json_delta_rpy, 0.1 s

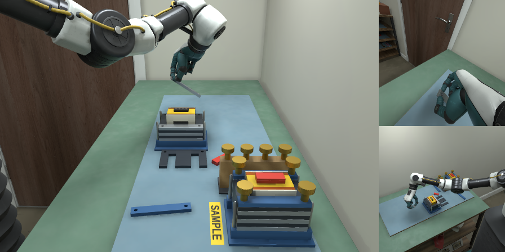R 546 -424 134, -17 30 -94, 87 50 0, 6, tips 19 31 107, 18 60 108, 6 45 63, -10 43 56, -22 42 51. Base. Camera -339 -702 398, 88 23 -41, 25 -97 -1

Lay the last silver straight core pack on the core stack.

{"arm": {"position": {"x": -0.1, "y": 0.6, "z": 0.2}, "grip": 0.00}, "base": {"forward": -9.9, "left": 3.1, "turn_left": -2.2}}
